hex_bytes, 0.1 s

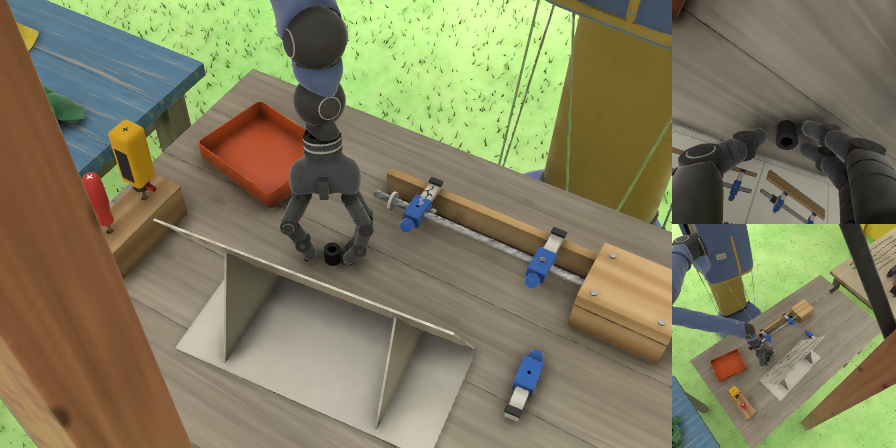R -50 1015 809, 2 95 -30, 100 -2 -1, 44, tips 0 -34 177, 15 32 178, -15 32 178. Camera 1043, -3 76 65, 100 4 0

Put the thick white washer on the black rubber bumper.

7EE8017C7800800800B61800800800800800800800800800
